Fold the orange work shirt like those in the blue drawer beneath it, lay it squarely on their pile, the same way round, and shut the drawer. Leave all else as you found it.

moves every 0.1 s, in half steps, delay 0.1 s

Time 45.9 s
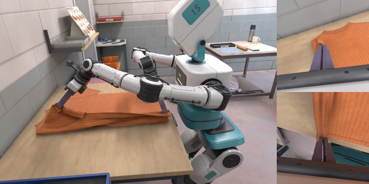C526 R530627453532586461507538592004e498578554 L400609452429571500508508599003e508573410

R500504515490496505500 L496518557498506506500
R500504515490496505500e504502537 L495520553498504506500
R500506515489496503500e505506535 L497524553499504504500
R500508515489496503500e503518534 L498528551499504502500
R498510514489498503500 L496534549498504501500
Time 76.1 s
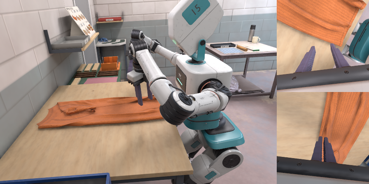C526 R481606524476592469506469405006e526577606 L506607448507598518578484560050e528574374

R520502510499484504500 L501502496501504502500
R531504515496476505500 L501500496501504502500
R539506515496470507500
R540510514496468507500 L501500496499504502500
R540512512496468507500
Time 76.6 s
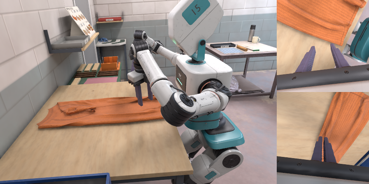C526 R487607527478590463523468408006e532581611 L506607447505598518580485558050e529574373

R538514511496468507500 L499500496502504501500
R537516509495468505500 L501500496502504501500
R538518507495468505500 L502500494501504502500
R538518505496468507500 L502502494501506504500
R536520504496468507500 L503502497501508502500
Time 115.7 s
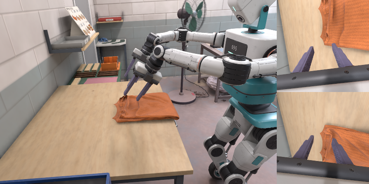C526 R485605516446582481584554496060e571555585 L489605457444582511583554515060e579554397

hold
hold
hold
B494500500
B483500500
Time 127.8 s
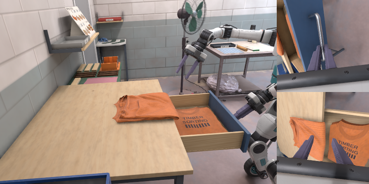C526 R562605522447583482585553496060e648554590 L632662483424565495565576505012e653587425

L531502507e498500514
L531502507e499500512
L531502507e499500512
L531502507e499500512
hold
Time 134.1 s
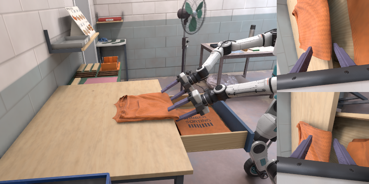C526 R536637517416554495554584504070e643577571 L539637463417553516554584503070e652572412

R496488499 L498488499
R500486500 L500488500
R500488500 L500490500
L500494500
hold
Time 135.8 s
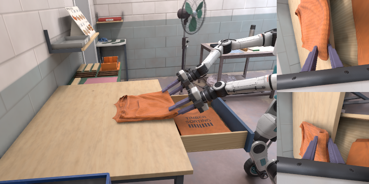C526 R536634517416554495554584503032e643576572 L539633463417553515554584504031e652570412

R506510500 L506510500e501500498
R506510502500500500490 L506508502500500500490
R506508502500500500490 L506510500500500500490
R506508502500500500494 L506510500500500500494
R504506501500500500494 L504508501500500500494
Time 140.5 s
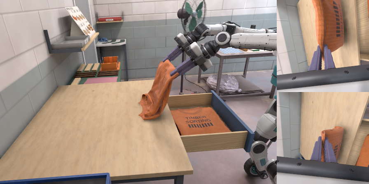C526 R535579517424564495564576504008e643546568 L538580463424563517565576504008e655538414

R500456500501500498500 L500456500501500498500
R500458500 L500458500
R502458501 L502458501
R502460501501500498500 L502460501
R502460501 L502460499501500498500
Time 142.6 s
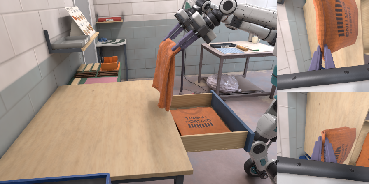C526 R536552517427568495568573504008e645534556 L539552463426566517567574504008e656530424

hold
hold
hold
R510500503501498498500 L516498502501496498500
R518500503501494496500 L532500505501492496500
R527498506500488494500 L548498507500488494500
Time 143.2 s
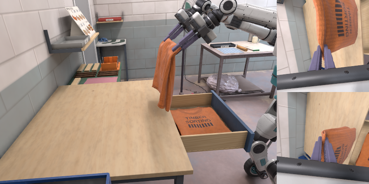C526 R537552517427568494568573506008e646533559 L542552463427566515568573506008e657528421

R533498507500486492500 L557498510500486492500e524462480
R535500508500486492500 L562500509501486490500
R536500506500486492500 L562500509503486490500
R534502506503484490500 L562502509503486490500
R534502504503484490500 L561502511501486490500
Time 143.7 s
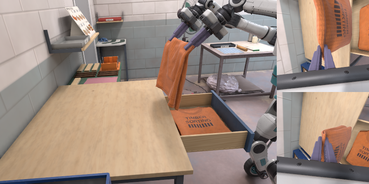C526 R545552519433573486571569514008e647533568 L556552465430571507571569515008e662520417

R536502504501486490500 L561500511501484490500
R536500504502486492500 L563500514503484490500
R537500502502484492500 L563500514503486490500
R537502502503484490500 L563502512503486490500
R537502502505486491500 L563502512505484491500
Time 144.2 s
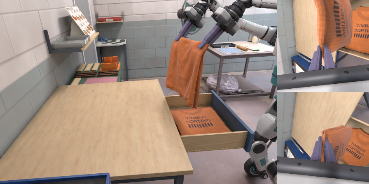C526 R555552520441578479573563526008e648533575 L573552469435576499573563526008e668514416

R535502502505486491500 L563500514504484493500e521476506
R535500502503484490500 L560500515503486490500e520476510
R534500504503484490500 L560502517503486490500e515480513
R532502505505484491500 L559502519505484491500e513484514
R529502506507484491500 L557502520507482490500e512484518
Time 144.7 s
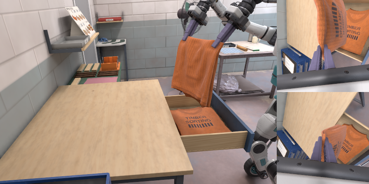C526 R566553520453584473574555540008e649533579 L592553473443582492573555540008e674507418

R528500510507482491500 L555502526507482490500
R527502514507482490500 L553502532507482490500
R525504515507482490500 L553504534507482490500
R524502511509482490500 L553504534507482490500
R526502512509482490500 L552502536509482490500
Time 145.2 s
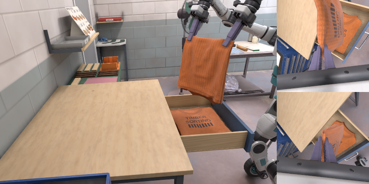C526 R573554524465589471570545556008e650532579 L607554481452587489569545556008e676503425

R528502512509482490500 L552502536509482490500
R528504512509482490500 L552502536509482490500
R526504510509482490500 L550502535509482490500
R529502508511482491500 L553502534509482490500
R531502507510482493500 L553502534510482493500
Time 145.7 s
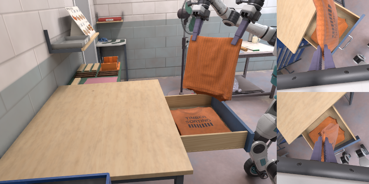C526 R581554527478594474562534571008e650530577 L622554491463592489562534571008e678501431

R531502507510482493500 L553502534510482493500
R531502509510482493500 L552504536510482493500
R529504508510482493500e505488497 L548504537510482493500e514490523
R528504510510482493500e509482498 L545502538511482491500
R529502515513484491500e510478495 L540500541513484491500
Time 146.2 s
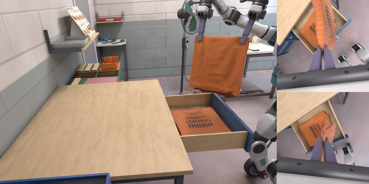C526 R589555529489598481551522583008e651528577 L636555501471595492550522584008e681498437

R526500520515488490500e511478491 L535502543517488492500
R523500527517490490500e509478490 L533502545519490491500
R522502531519490491500e510478493 L530502546519492491500
R523502536519490491500e512478495 L528502548519492491500
R525502536519492491500e512480495 L528502548519492491500
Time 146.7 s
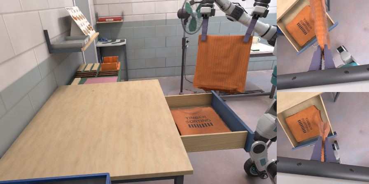C526 R595556535498600494543507590008e653523575 L645556513478598503542506590008e681498439

R524502534519492491500e518476495 L528500548519492491500
R524500532519490491500e519472493 L530500548519492493500
R524500532519490493500e520472495 L530500546519490493500
R525500530519492493500e520474495 L531502544519490493500
R525500530519492493500e518474495 L532502547521492493500
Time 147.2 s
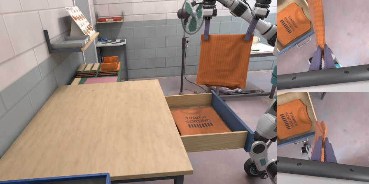C526 R603556545505599514534485593008e659514574 L654556527485597520533485593008e680499440

R524502532521492493500e520476497 L530500548521492493500
R522502540521494493500e518480501 L525500551521494493500
R521500550519496493500e518482503 L521502556521496493500
R519500557519496493500e520484510 L520502562519498493500
R519502564519498493500e519486514 L519502566518500495500
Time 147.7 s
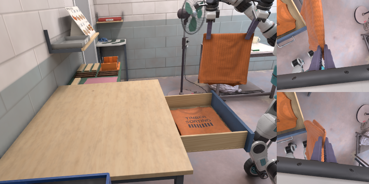C526 R609557557510594532527467590008e664509575 L661557542489592537526466590008e680499443

R519502566520500495500e518488516 L519500566520500495500
R518500561518500495500e518490516 L518500561520500495500
R515498548514500496500e514492510 L513500548516500496500
R510500532511500497500e509496507 L510500532511500497500
R504500516e504498501 L506500516
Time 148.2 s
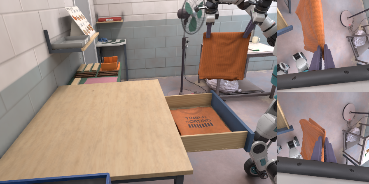C526 R614557571514588545524453585008e668506579 L665557557493586550525453585007e678501448

R501500504502500499500 L501498502502500499500
hold
hold
L500500500
hold
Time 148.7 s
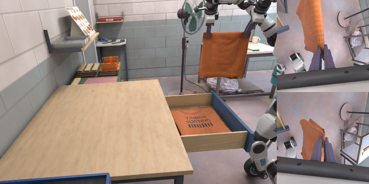C526 R614557574515587547524450583008e669506579 L666557558494585553524450583007e678502448

Le492506500
L500500500e480514498
Le475520499
hold
hold
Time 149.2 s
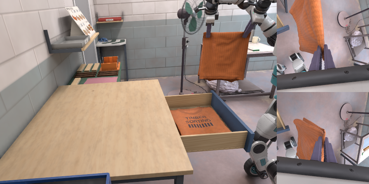C526 R614557574515587547524450583008e669506579 L666557559494585552524450583007e674504448

hold
B501500501
B508500509
B521500525
R495500496 B536501541
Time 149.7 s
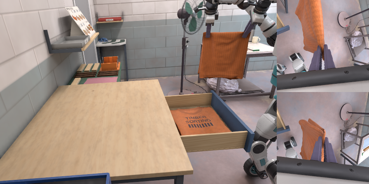C526 R611557571513587547523451584008e662506577 L663557557492585552523450584007e672505446

L491502495 B547503554
B554503562
R499500496 B556503565
B553503562
B546503554
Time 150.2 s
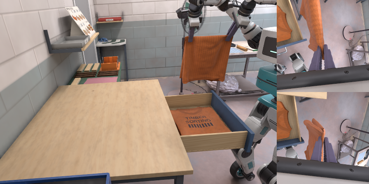C526 R569557537503587550503450587008e617506552 L623557535482585550503450587007e657505428

B536502542
B522501527
R505498505 B508500510
R506496508 L507498506
L505498505
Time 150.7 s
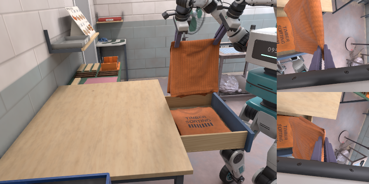C526 R552557516498587550494450586008e602506541 L606557520476585548494450586007e652505420

R500500500
hold
hold
hold
hold
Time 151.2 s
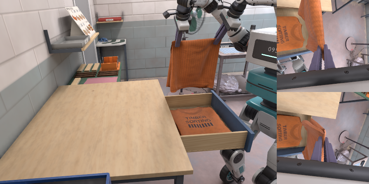C526 R553557517498587550494450587008e602506541 L606557521476585547494450586007e652505420

hold
hold
hold
hold
hold
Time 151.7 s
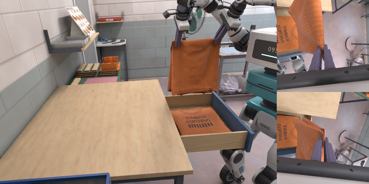C526 R553557517498587550494450587008e602506541 L606557521476585547494450586007e652505420

hold
hold
hold
hold
hold
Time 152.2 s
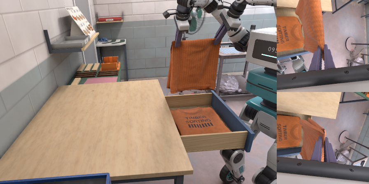C526 R553557517498587550494450587008e602506541 L606557521476585547494450586007e652505420

hold
hold
hold
hold
hold
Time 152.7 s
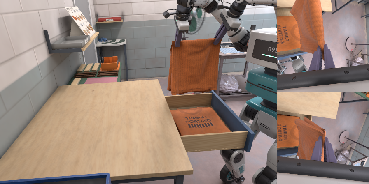C526 R553557517498587550494450587008e602506541 L606557521476585547494450586007e652505420

hold
hold
hold
hold
hold
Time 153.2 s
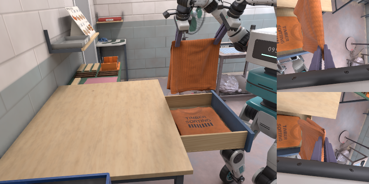C526 R553557517498587550494450587008e602506541 L606557521476585547494450586007e652505420

hold
hold
hold
hold
hold
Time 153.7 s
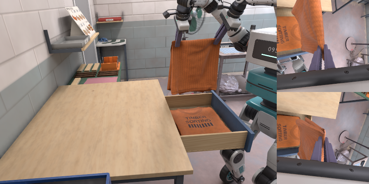C526 R553557517498587550494450587008e602506541 L606557521476585547494450586007e652505420

hold
hold
hold
hold
hold
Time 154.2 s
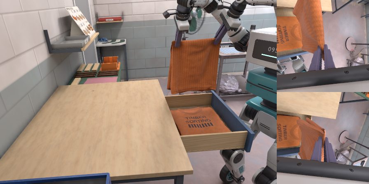C526 R553557517498587550494450587008e602506541 L606557521476585547494450586007e652505420

hold
hold
hold
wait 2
Le490508497
Le481518494
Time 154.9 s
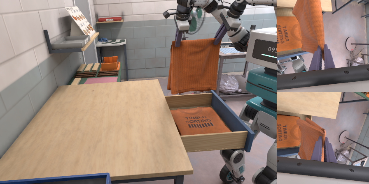C526 R553557517498587550494450587008e602506541 L606557521476585547494450586007e652505420

L500502500e479522494
R500506500 L500506500e485516494
R499514502 L500514500
R499522504502500501500 L499522502502500501500
R497528503 L499528504
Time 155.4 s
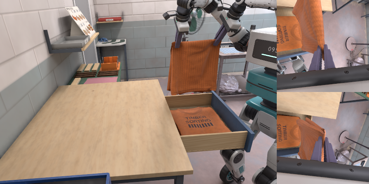C526 R553560517497586550494450586008e601507542 L606560521476585548494450586007e648509418

R497530503502500501500 L499528504502500501500
R498530506 L499528504
R500528508504500501500 L499528504504500499500
R499528510 L500528506
R499528512504500499500 L499528510504500499500
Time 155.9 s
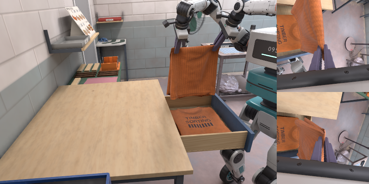C526 R552568519497585552495448585008e600508543 L606568522476584550494448585007e646511417

R500526515506500500500 L500528515506500502500
R500526515506498502500 L499526516506500502500
R500526515506498502500 L499524516506500500500
R499526516504500499500e498504501 L499526516506500500500
R498526516504500499500 L499528516506500500500
